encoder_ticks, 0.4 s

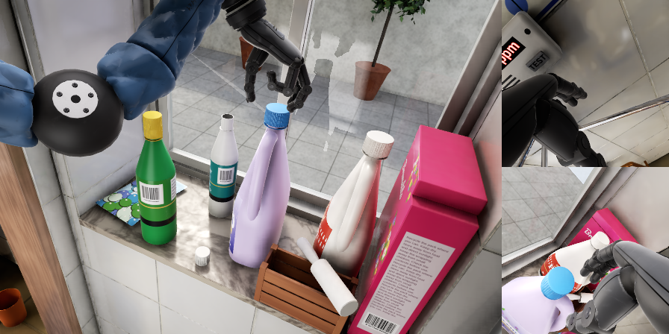R joints 59 53 -21 74 20 -106 57, 519 -623 398, -1 2 -100, 29 -96 -2, 57, tips 17 10 123, 27 84 125, 6 83 125, -13 40 66. L joints 84 53 -56 117 67 -99 55, 479 250 476, 0 0 -100, -100 0 0, 96, tips 17 13 122, 29 -106 123, 6 -107 125, -18 -107 121. Torso joints 605. Camera -23 -793 630, 78 28 -56, 40 -91 11
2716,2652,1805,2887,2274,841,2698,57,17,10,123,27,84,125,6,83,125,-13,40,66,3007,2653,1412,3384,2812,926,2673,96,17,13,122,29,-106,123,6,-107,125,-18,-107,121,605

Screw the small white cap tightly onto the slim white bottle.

2434,2808,1930,3187,2436,863,2710,48,17,12,123,27,80,125,6,80,125,-13,40,66,3007,2652,1412,3382,2812,926,2672,96,17,13,122,29,-106,123,6,-107,125,-18,-107,121,605
